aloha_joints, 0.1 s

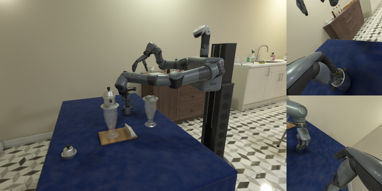R joints 46 73 -17 132 69 -97 57, 518 -220 1050, 0 0 -100, 100 0 0, 96, tips 17 -13 122, 29 106 124, 6 107 125, -18 107 121. L joints 74 21 -49 42 104 -83 -72, 662 15 825, -5 -6 -100, 19 98 -7, 0, tips 16 -40 124, 24 -56 125, 6 -56 124, -14 -43 56. Torso joints 540. Base. Camera 758 1176 1232, -18 -94 -28, -98 19 -1
[1.298, 0.363, -0.854, 0.730, 1.807, -1.443, -1.251, 0.00, 0.016, -0.040, 0.124, 0.024, -0.056, 0.125, 0.006, -0.056, 0.124, -0.014, -0.043, 0.056, 0.798, 1.269, -0.293, 2.304, 1.201, -1.697, 1.001, 1.00, 0.017, -0.013, 0.122, 0.029, 0.106, 0.124, 0.006, 0.107, 0.125, -0.018, 0.107, 0.121, 0.540, 0.000, 0.000, 0.000]

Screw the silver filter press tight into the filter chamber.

[1.227, 0.464, -0.863, 0.951, 1.779, -1.337, -1.050, 0.00, 0.024, -0.077, 0.104, 0.022, -0.033, 0.113, 0.006, -0.038, 0.113, -0.014, -0.043, 0.056, 0.799, 1.270, -0.291, 2.306, 1.202, -1.699, 1.003, 1.00, 0.017, -0.013, 0.122, 0.029, 0.106, 0.124, 0.006, 0.107, 0.125, -0.018, 0.107, 0.121, 0.540, 0.000, 0.000, 0.000]
